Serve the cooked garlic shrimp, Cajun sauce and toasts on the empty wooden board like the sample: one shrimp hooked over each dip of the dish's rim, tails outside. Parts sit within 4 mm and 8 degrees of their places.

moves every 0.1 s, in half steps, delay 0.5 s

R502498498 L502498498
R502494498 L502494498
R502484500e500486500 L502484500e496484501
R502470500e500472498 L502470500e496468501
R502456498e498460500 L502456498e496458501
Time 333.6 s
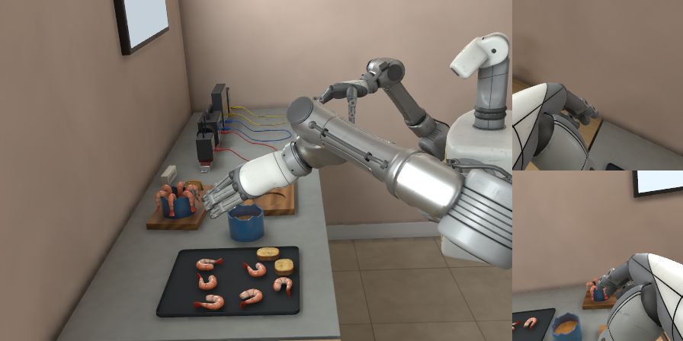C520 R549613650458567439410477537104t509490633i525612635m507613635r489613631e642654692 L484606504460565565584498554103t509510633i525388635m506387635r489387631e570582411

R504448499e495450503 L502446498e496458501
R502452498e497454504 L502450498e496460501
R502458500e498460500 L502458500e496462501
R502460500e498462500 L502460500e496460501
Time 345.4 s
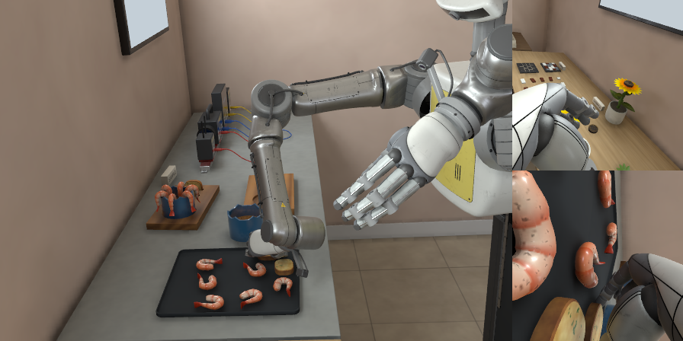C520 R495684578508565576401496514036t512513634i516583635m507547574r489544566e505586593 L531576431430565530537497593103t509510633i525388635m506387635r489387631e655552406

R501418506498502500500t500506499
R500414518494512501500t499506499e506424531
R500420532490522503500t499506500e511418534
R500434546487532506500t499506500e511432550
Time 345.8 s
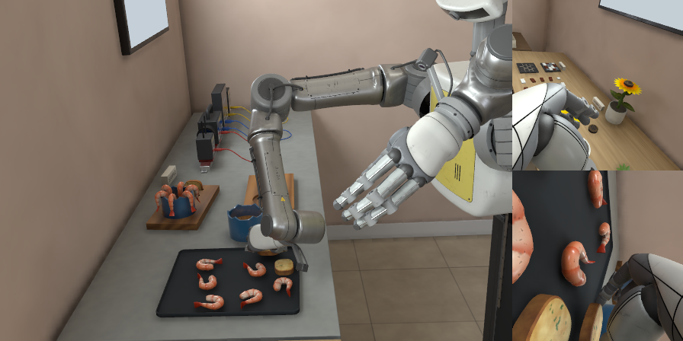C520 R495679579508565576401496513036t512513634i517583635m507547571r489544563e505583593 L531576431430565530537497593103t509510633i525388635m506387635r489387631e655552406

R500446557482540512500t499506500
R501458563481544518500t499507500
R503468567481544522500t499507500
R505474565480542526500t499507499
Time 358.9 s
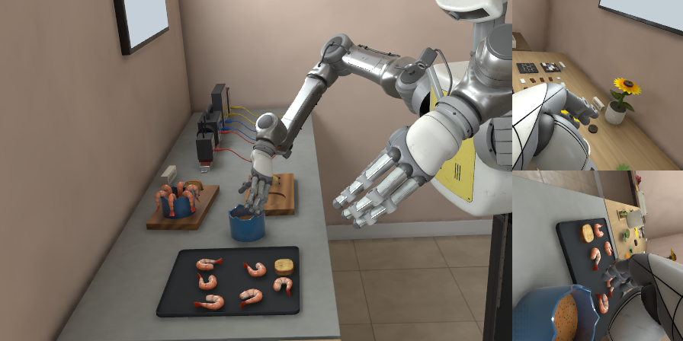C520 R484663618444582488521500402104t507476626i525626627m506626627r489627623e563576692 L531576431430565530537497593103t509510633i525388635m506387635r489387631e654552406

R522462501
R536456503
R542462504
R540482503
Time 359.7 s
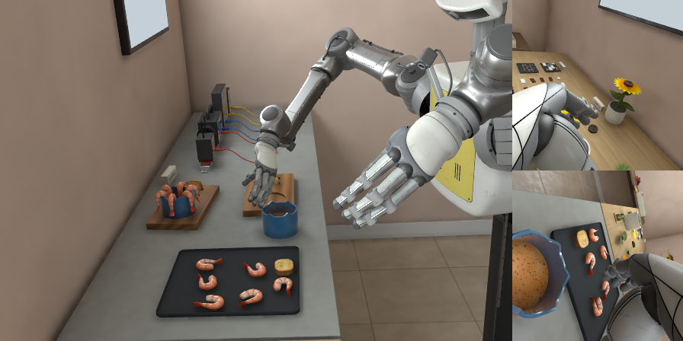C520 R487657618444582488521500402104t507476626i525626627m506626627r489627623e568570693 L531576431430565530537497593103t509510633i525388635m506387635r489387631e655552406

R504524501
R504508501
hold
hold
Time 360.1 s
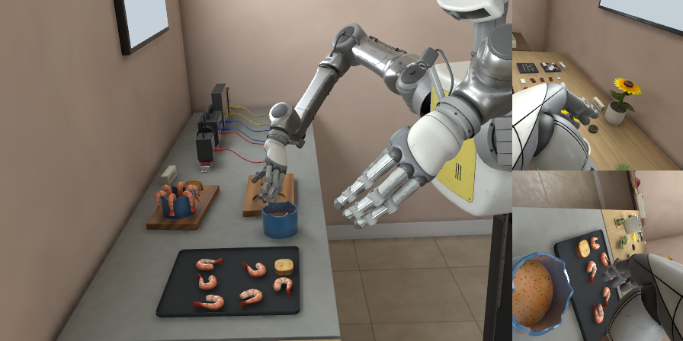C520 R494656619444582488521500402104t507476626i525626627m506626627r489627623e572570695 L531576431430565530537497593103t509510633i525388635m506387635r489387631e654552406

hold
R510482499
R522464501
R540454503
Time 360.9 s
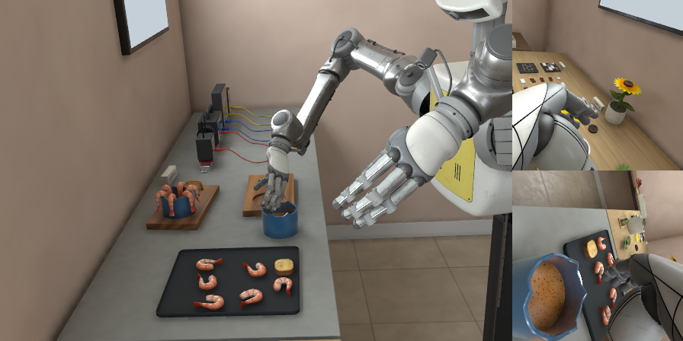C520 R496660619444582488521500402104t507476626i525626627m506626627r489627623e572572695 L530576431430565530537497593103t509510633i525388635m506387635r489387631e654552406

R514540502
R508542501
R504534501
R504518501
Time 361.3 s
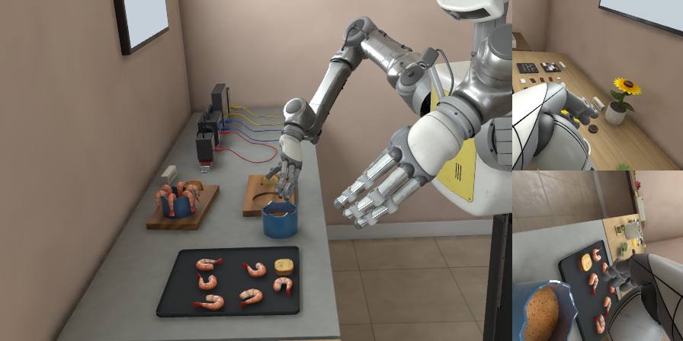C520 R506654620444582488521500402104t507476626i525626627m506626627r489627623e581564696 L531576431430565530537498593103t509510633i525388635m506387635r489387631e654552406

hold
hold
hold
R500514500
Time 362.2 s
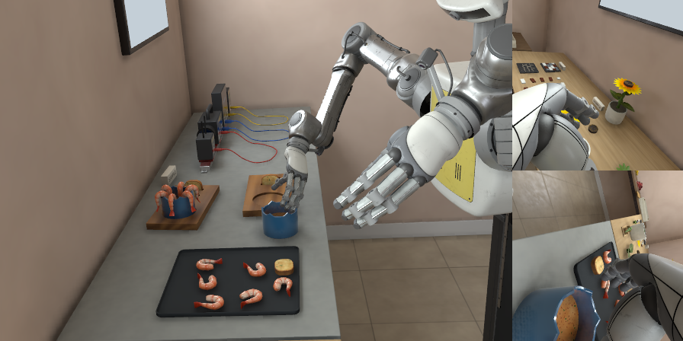C520 R508663620444582488521500402104t507476626i525626627m506626627r489627623e580568697 L531576431430565530537497593103t509510633i525388635m506387635r489387631e654552406

R502518500
R502514500
R502510500
R502506500
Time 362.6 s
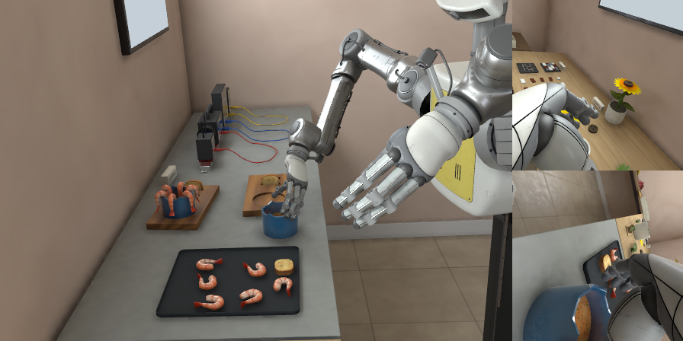C520 R508670620444582488521500402104t507476626i525626627m506626627r489627623e578574697 L531576431430565530537497593103t509510633i525388635m506387635r489387631e654552406

hold
hold
Rt500502500i500498501m500499501r500497502
Rt501505502i500495504m500495504r500494504
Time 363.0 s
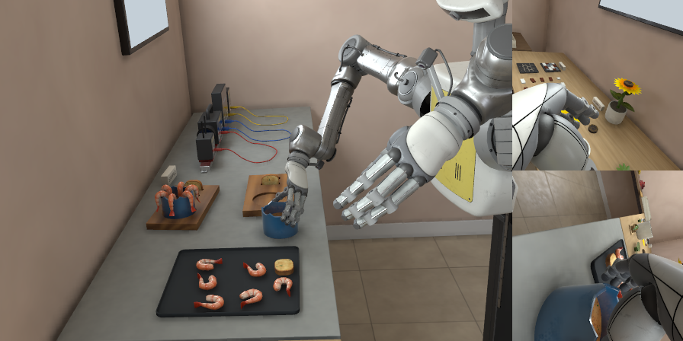C520 R508674620444582488521500402104t507476626i525626627m506626627r489627623e577578697 L531576431430565530537497593103t509510633i525388635m506387635r489387631e654552406

hold
Rt501505502i500495503m500495503r500494503
Rt500503501i500493503m500494503r500494503
Rt500502501i500493504m500494503r500495503
Rt500503502i500495503r500496503
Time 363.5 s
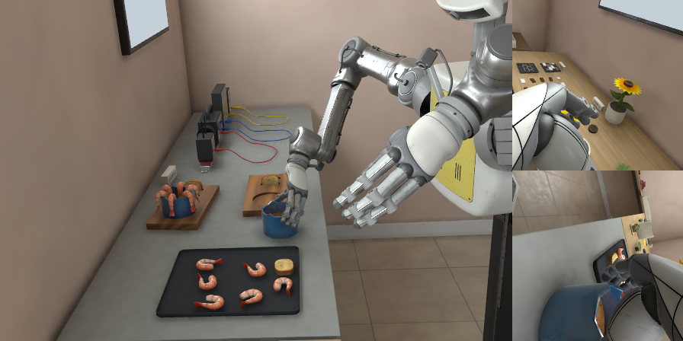C520 R508675620444582488521500402104t507477626i525625627m506626627r489626624e577579697 L531576431430565530537497593103t509510633i525388635m506387635r489387631e654552406

Rt500503502i500495502m500495502r500495502
Rt500504503i500493502m500495502r499494501
R502500500t500504502i500499500r499494500
Rt501505502m500496500r500495500
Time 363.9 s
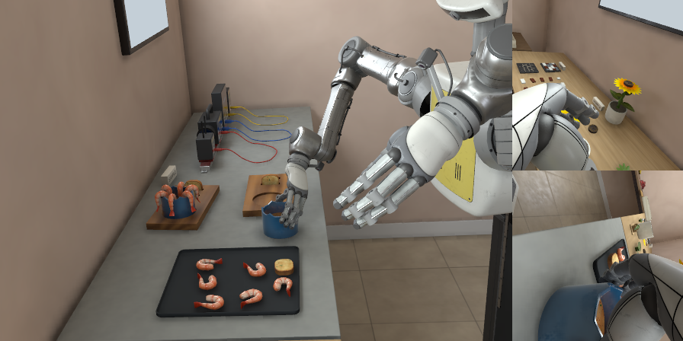C520 R508675620444582488521500402104t508483628i525619631m506620632r489619628e577579697 L531576431430565530537497593103t509510633i525388635m506387635r489387631e654552406

Rt500502500m500495500r500494500
Rm500495500r500494500
Rm500494500r500494500
Rm500495500r500499500
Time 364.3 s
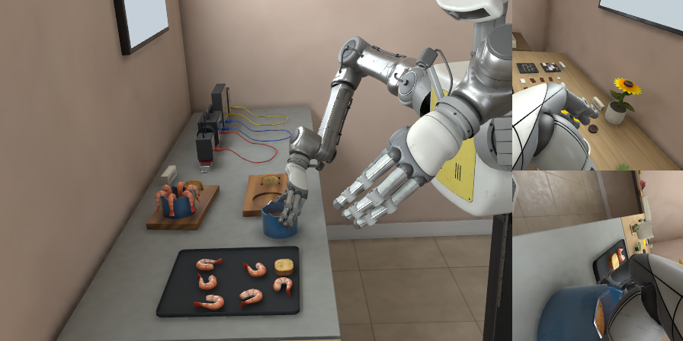C520 R508675620444582488521500402104t508485630i525611635m506614634r489613631e577579697 L531576431430565530537497593103t509510633i525388635m506387635r489387631e654552406

Rt500501500m501500500
Rt500511503i500499501m500498501
Rt500521504i500493502m500495501r500499501
Rt500528504i500489502m500492500r500497501
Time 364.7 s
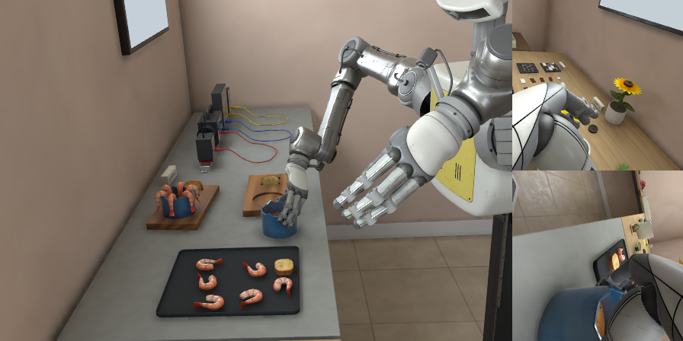C520 R508675620444582488521500402104t508487631i525609636m506607635r489605631e577579697 L531576431430565530537497593103t509510633i525388635m506387635r489387631e654552406

Rt500525503m500490500r500494501
Rt500528505i499486501m500484499r500494501
Rt500527504
Rt500528504
R502498500t500528504m500485499r501495500
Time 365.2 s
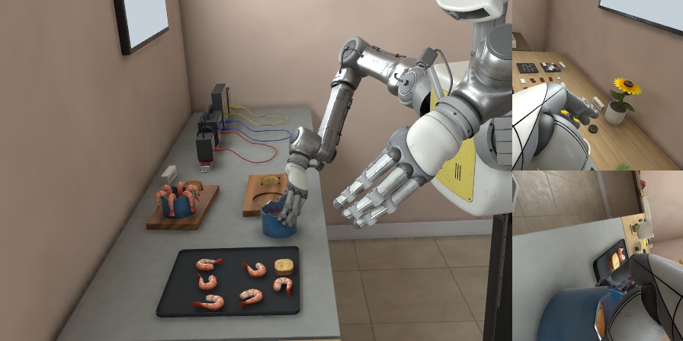C520 R508675620444582488521500402100t509490632i525606637m506606636r488605631e577579697 L531576431430565530537498593103t509510633i525388635m506387635r489387631e654552406

R502492500t499528504
R502484500t499527504
R502470500t499527504r501494501
R502460500t499527504m500484500
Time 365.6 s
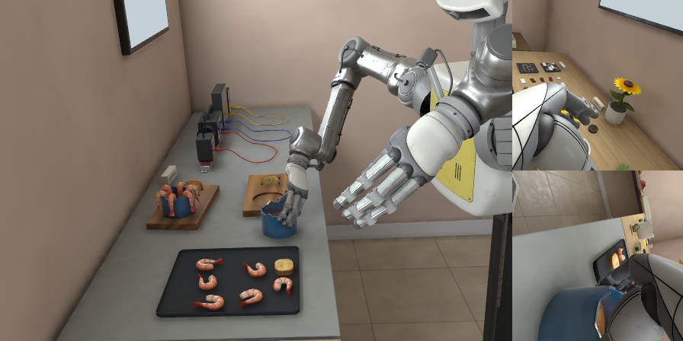C520 R508675620444582488521500402099t509491633i525604637m506606635r488605632e577579697 L531576431430565530537497593103t509510633i525388635m506387635r489387631e654552406

R504450501t499527504
R502444498t499527504
R502442500t499527504r500494501
R501442506t499526504i498486502
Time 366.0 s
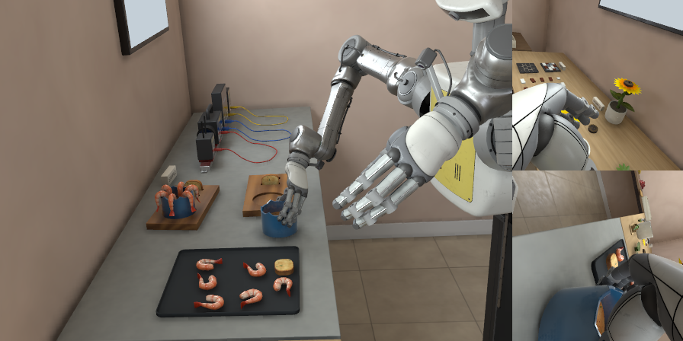C520 R508674620444582488521500402099t509491633i525605636m506607635r489606631e577578697 L530576431430565530537497593103t509510633i525388635m506387635r489387631e654552406

R500446516t499526504
R498450528t499526504r501495500
R496456544500498500500t499526504
R494462558t499526503m500483499
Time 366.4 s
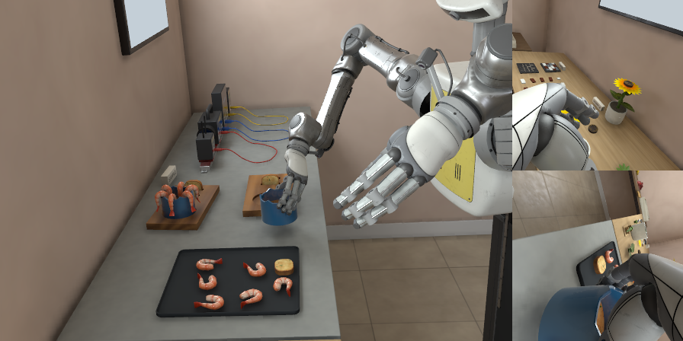C520 R508663620444582488521500402099t509491633i525605636m507608635r489606632e579570697 L531576431430565529537498593103t509510633i525388635m506387635r489387631e654552406

R490472571t499526503r501494501
R489480581500500502500t498525503
R490488585500498502500t498524503i498485501r501493501
R490496585t498524503r500494501
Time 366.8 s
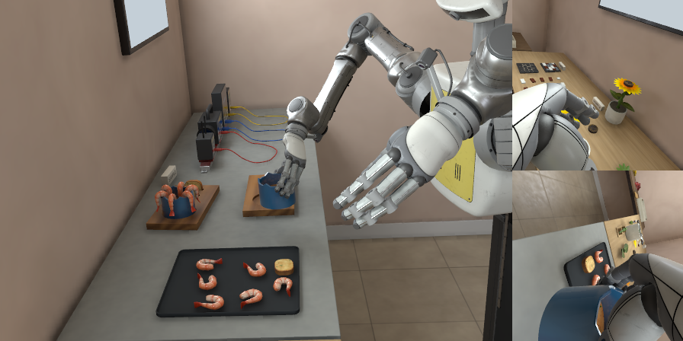C520 R508652625444582488521500402099t509491633i525606636m507608636r489607632e585562696 L531576431430565530537497593103t509510633i525388635m506387635r489387631e654552406

R489504581t498525504
R489512579500500500500t498525504i498486502
R492522570t498526504r501496500
R494530556t498526504
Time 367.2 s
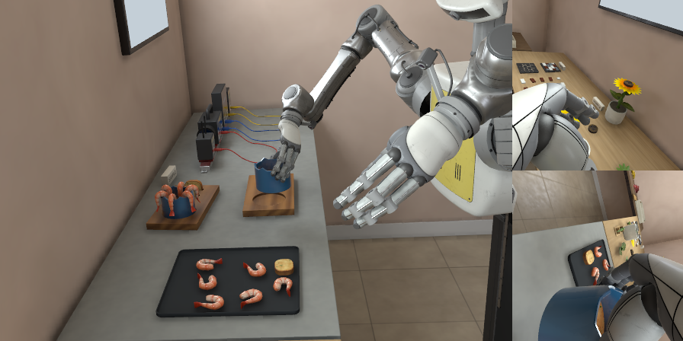C520 R506647638444582487522500403098t509492633i525605636m507607635r489606632e591556695 L531576431430565530537497593103t509510633i525388635m506387635r489387631e654552406

R497538538t498526504
R499544524502500502500t498526504
R500546512t498526504r501495500
R503542505502500500500t498526504
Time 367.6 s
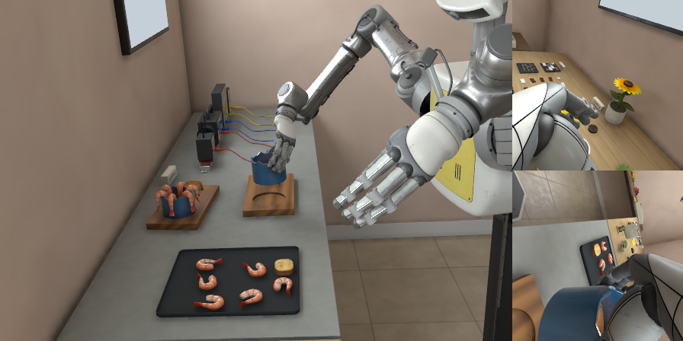C520 R503650659444582485524499403099t509490633i525605636m507607635r489606632e591556696 L531576431430565530537497593103t509510633i525388635m506387635r489387631e654552406

R504530501t498526504e480512499
R504520499t498525504r500494501
R502506498t498525504
Rt498525504
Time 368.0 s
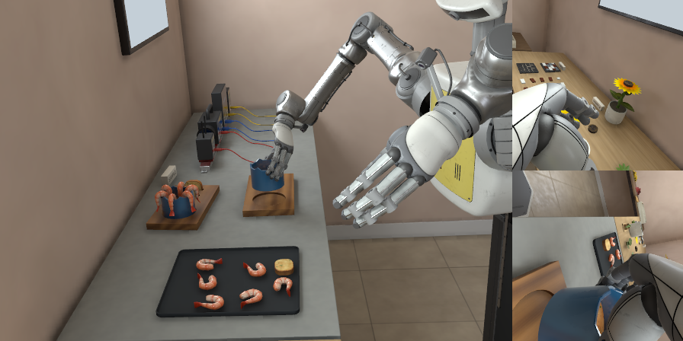C520 R502658666444581485524499403099t509490633i525605636m507607635r489606632e587561696 L531576431430565530537498593103t509510633i525388635m506387635r489387631e654552406

R502496498t498525504
Rt498525504r501495500
Rt498525504m499484500
Rt498525504
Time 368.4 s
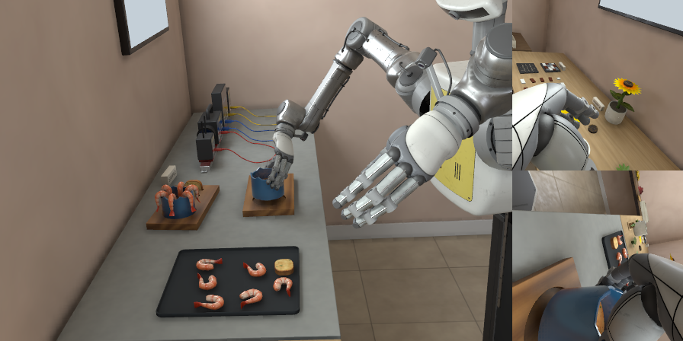C520 R502666667444582486524499403099t509490633i525605636m507607635r489606631e583564697 L530576431430565529537498593103t509510633i525388635m506387635r489387631e654552406

R502494498t498525504r501494501
Rt498525504
Rt498525504
Rt498525504r501495500
R502494498t498525504
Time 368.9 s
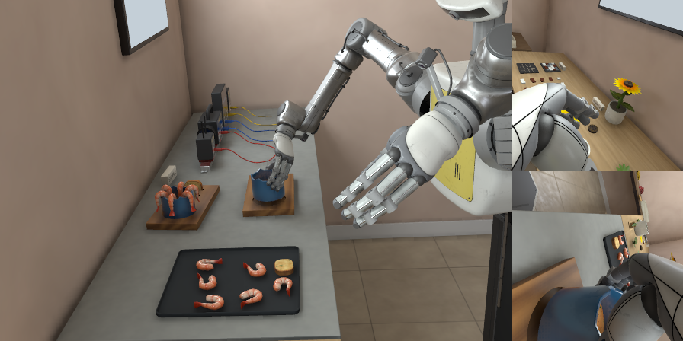C520 R502667667444582486524500403099t509490633i525605636m506607636r489606631e583565697 L530576431430565529537498593103t509510633i525388635m506387635r489387631e654552406

Rt498524504
R504500499500500502500t498524504
R506508499499500504500t498524504r500494501
R506514499499500504500t498524504
R504514499499500504500t498524504
R502512500t498524504
R502508500t498524504r501495500
R502506498t498524504i498485502
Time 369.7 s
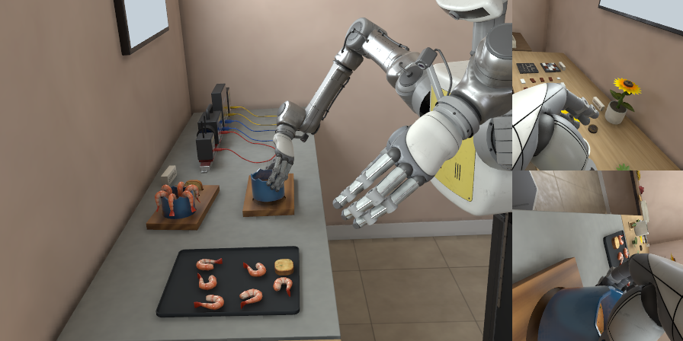C520 R502667667443581486524500403100t509490633i525605636m506607636r489606631e583565697 L531576431430565529537498593103t509510633i525388635m506387635r489387631e654552406

Rt498524504
Rt498524504
R502496498t498524503r501494501
Rt498524503
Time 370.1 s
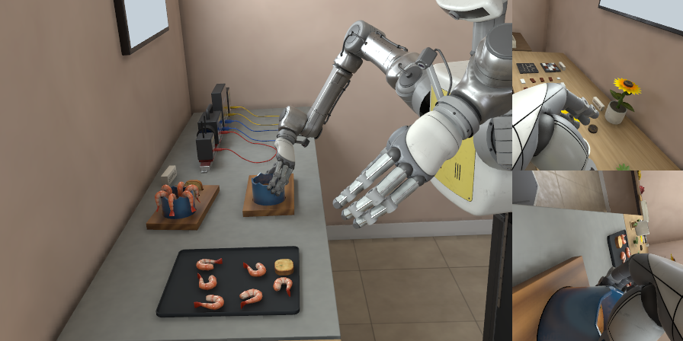C520 R502671667442580485524500403099t509490633i525605636m506607636r489606632e582567697 L531576431430565529537498593103t509510633i525388635m506387635r489387631e654552406

R502498498t499512503i499493501m500492500r500497500
Rt500499500i500501500m500501500r500501500
R502498498500500500500
Rt500502500i500501500m500501500r500502500
Rt500501500i500501500m500501500
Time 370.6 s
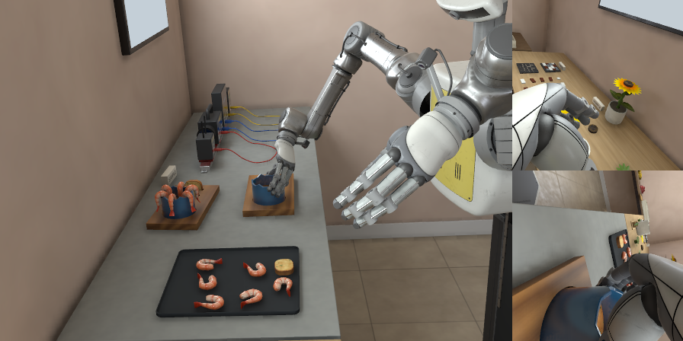C520 R502672667442580485524500403098t509491633i525604637m506606636r489605632e581567697 L531576431430565529537498593103t509510633i525388635m506387635r489387631e654552406

Rt500500499m500501500r500502500
Rt499494496i500505498m500505499r500505500
Rt499490494i500512495m500512495r500512496
Rt499492496i500513494m500512495r500513495
Rt500497498i500510495r500510495
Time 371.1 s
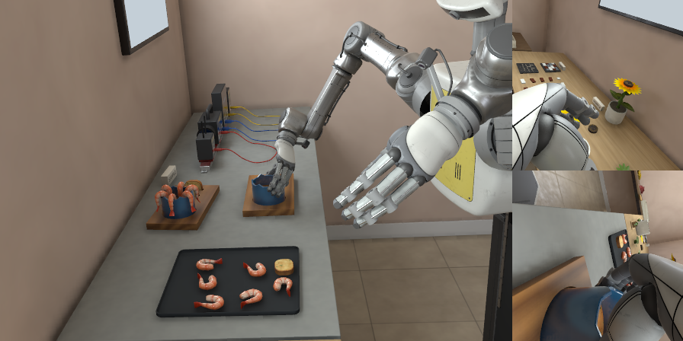C520 R502672667442580485524499403103t508487632i525606636m506608636r489607632e581567697 L531576431430565530537498593103t509510633i525388635m506387635r489387631e654552406

Rt500501500m500504498
Rt500502501i500502499
hold
hold
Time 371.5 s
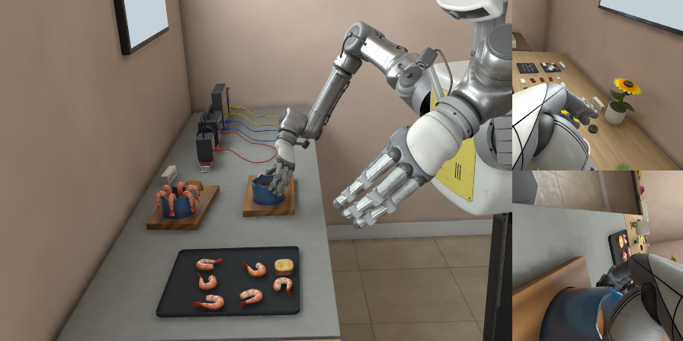C520 R502672667442580485524499403104t508481628i525614634m506616633r489615630e581567697 L531576431430565530537498593103t509510633i525388635m506387635r489387631e654552406

R502490500
R502480500
R502468500
R502456498
R502440498
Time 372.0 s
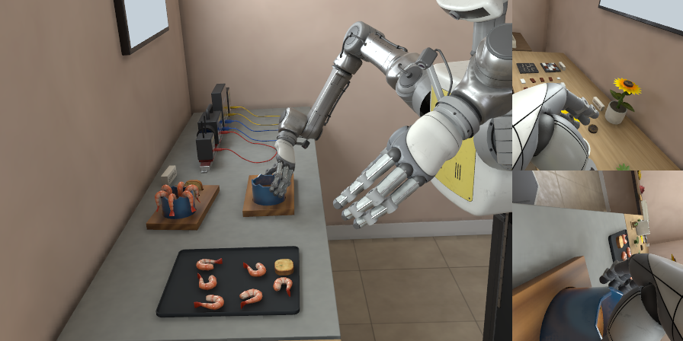C520 R502672667442580485524499403104t508480628i525621630m506622630r489622626e581567697 L531576431430565530537498593103t509510633i525388635m506387635r489387631e654552406

R502430498
R502436500
R502450500
R500460500
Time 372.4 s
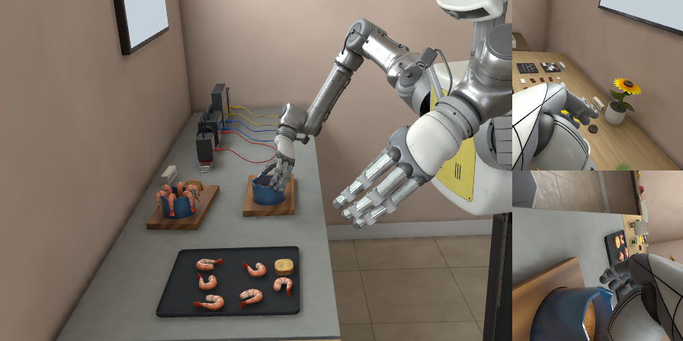C520 R502667667442580486524500403104t508481628i525621630m506622630r489622626e583565697 L531576431430565529537498593103t509510633i525388635m506387635r489387631e654552406

R500466498
R502478498
R502492500
hold
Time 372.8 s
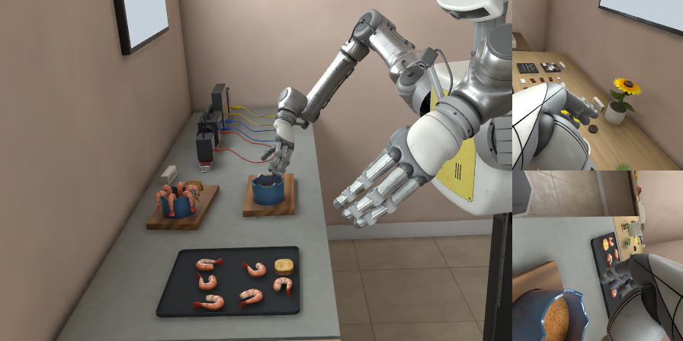C520 R502655667442580486524500403104t508481628i525621630m506622630r489622626e589559696 L531576431430565529537498593103t509510633i525388635m506387635r489387631e654552406

hold
hold
hold
hold
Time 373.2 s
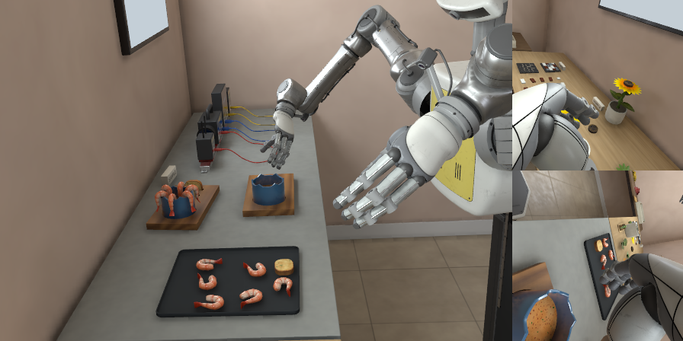C520 R502648667442580485524500403104t508481628i525621630m506622630r489622626e592557696 L531576431430565530537498593103t509510633i525388635m506387635r489387631e654552406

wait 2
Ri499500500m500499500
Rt500502502i497498502m499482501r500491502
Rt500505503i494495503m499450491r499459500
Rt501509505i493492504m500435467r499430477
Rt501509504i494493503m501446455r500434450
Rt501505502r503462451
Rm501492483
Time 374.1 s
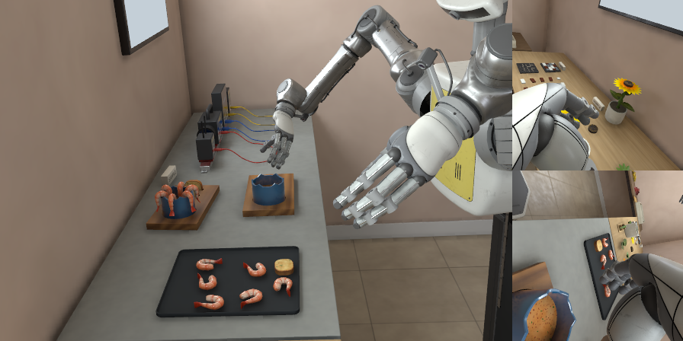C520 R502648667442580485524499403104t508481628i525621630m506622630r489622626e592557696 L531576431430565530537498593103t509510633i525388635m506387635r489387631e654552406

Rm500498493
Rm500499494r500500494
R503492496
R501478490500502500500r500500496
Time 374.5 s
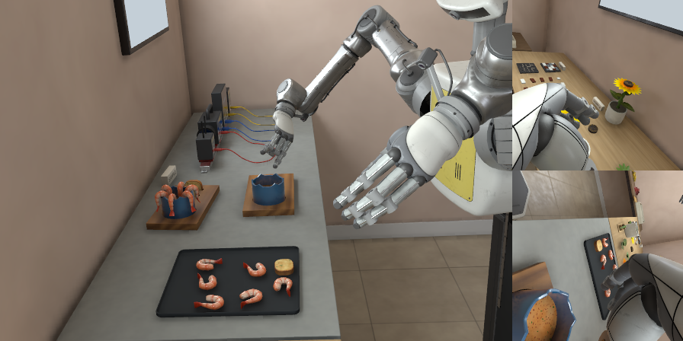C520 R502648667442580485524499403081t508488632i517615633m505556602r487554605e592557696 L531576431430565530537498593103t509510633i525388635m506387635r489387631e654552406

R496470473500504502500
R489474448498506502500
R484484423498508502500
R477494402498510502500
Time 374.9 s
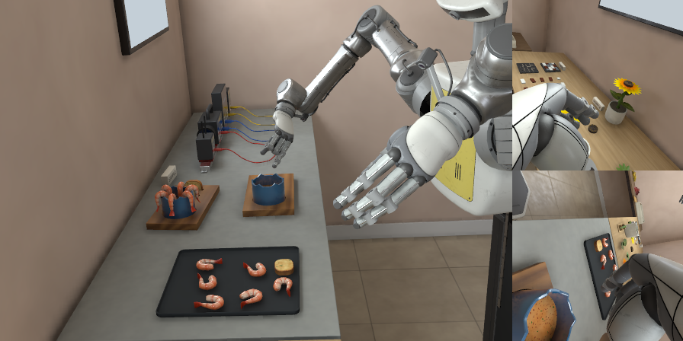C520 R502648667442580485524499403073t509490633i516612634m506547582r489543574e592557696 L531576431430565530537498593103t509510633i525388635m506387635r489387631e654552406

R473500389496512499500t501507501i500496501
R472504383494512497500t501510501i500493501
R472508383494512497500t502512501i500491501
R472510381496512497500t502511500i500493499
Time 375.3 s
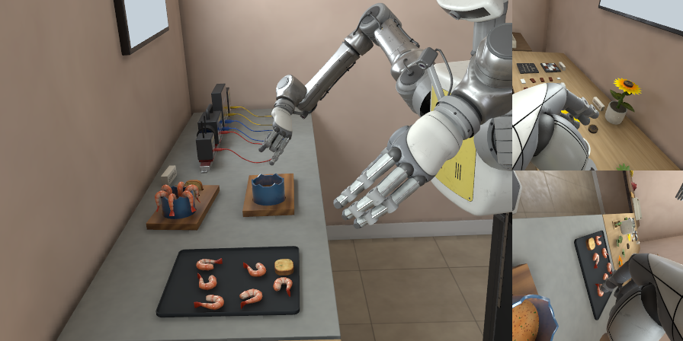C520 R500643659441580487520499402073t509490633i516612634m506547580r489543572e593555695 L531576431430565529537498593103t509510633i525388635m506387635r489387631e654552406

R472512381496512497500t502511500
R472512381496512499500t502511500
R472514379498512502500t501505500i500497499
R472516379499514504500t501504500i500493500e387508452
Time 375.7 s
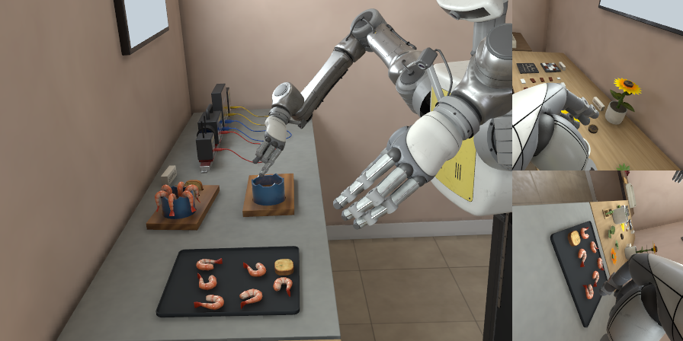C520 R493644635441580490511496401061t510498634i516603637m506547580r489543572e587559696 L531576431430565529537498593103t509510633i525388635m506387635r489387631e654552405

R474516379501514508500i500494500
R476520382503516510500i500495500
R476522384504516515500i500499500
R476526384504516517500t500507500i500492500m500500499r500500499e386542405
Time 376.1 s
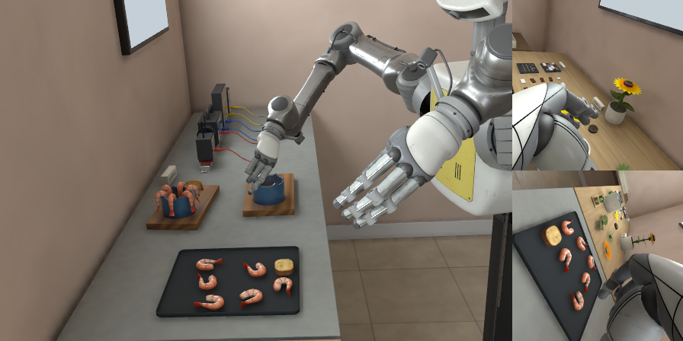C520 R487647610442581494502494400046t512511634i516598635m506547580r489543572e570567693 L531576431430565529537498593103t509510633i525388635m506387635r489387631e654552406

R476526382505516519500t500499500i500499500m501500500r500501500
R476528382505518521500t500503500i500495500
R476532382505518521500t500497500i500501500m500500501
R476534384505516521500e426566361
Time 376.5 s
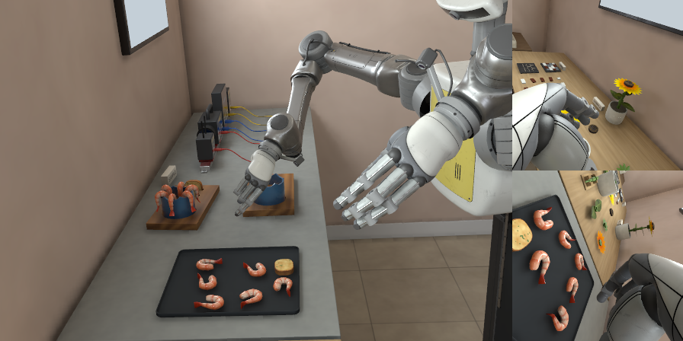C520 R480651584437577502490495401040t512513634i516591635m506547580r489543572e545571681 L531576431430565529537498593103t509510633i525388635m506387635r489387631e654552406

R477538388505514519500r500499500e443562359
R477542392504514517500i500501500e460566363
R480548410502512512500e478566384
R487552436501508508500e492560412
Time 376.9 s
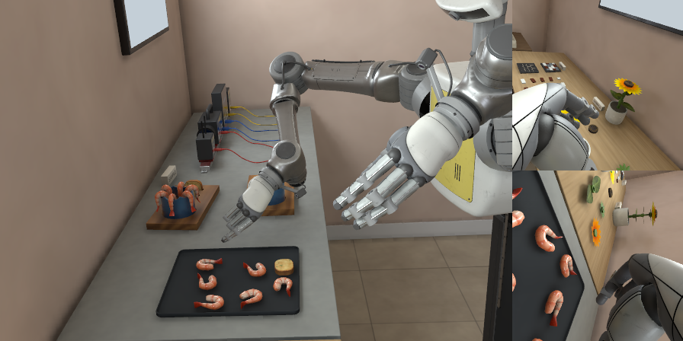C520 R473657559428568514478496402036t513515634i516587635m507547580r489544571e521581658 L530576431430565529537497593103t509510633i525388635m506387635r489387631e654552406

R493552463499504504500
R498542486500502502500
R500528498
R500512502
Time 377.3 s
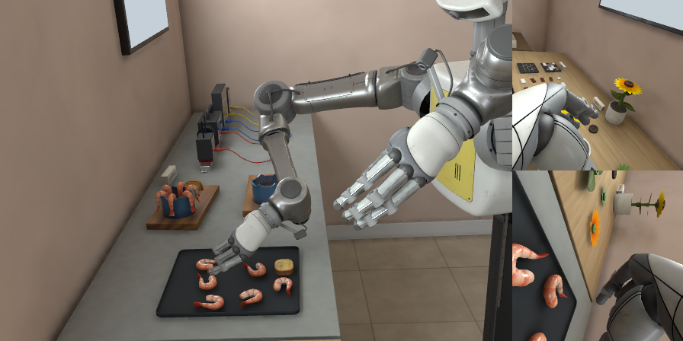C520 R467665535422558524468496405038t513514634i516588635m507547581r489543572e508595628 L531576431430565529537497593103t509510633i525388635m506387635r489387631e655552406

R502504502
hold
hold
hold
